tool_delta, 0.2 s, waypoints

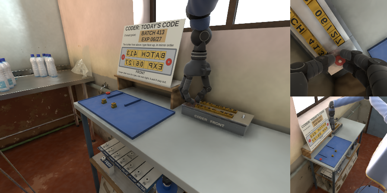R 216 254 609, 0 100 1, -99 0 -10, 12, tips 0 -18 174, 15 11 175, -15 21 177. Base. Camera 320, -1 36 93, 100 2 0

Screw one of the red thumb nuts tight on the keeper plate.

R498501499500500502501t500501500i500500499m500501501 B500500500
